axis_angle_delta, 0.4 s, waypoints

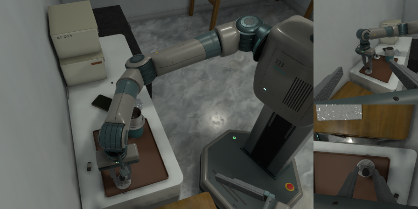R 711 -170 47, 0 0 -100, 93 -38 0, 39. L 623 120 295, 28 -91 -31, -96 -30 1, 128. Camera 862 230 913, -40 -52 -75, -80 60 1

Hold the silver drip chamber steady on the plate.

right position: 0.0 -0.1 0.0; gripper: 0.7
left position: 0.0 0.0 0.0
